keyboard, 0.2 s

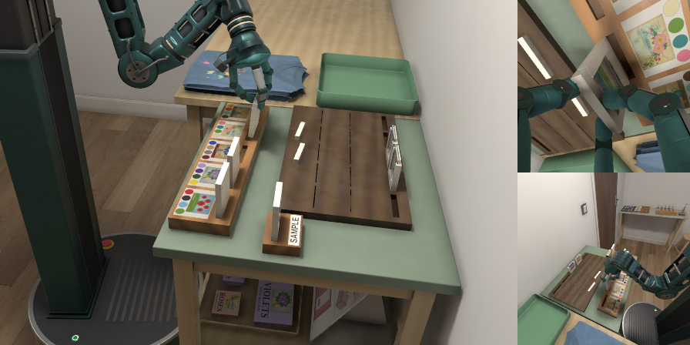R 11 523 1080, 19 98 -1, -36 7 93, 29, tips 0 -30 152, 6 4 147, -26 15 152. Base. Camera 649, 2 56 83, 100 -3 0

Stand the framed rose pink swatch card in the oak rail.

> a1 f3 s1 i2 j3 x3
